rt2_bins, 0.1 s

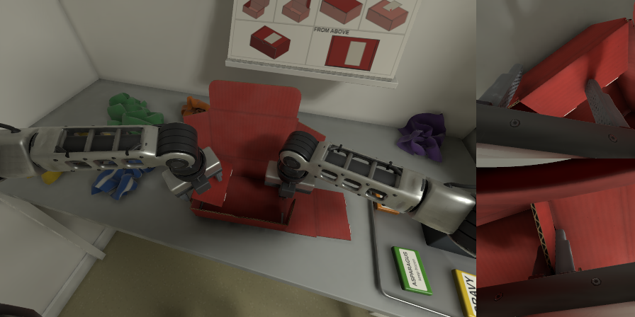R 445 -67 856, 16 -2 -99, -11 -99 1, 2. L 395 145 916, 27 1 -96, 64 -75 17, 83. Base. Head 9 49. Camera 116 12 1359, 65 10 -75, 15 -99 0

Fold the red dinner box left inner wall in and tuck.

0 128 128 128 128 128 128 255 124 128 128 130 129 144 26 128 128 128 128 128
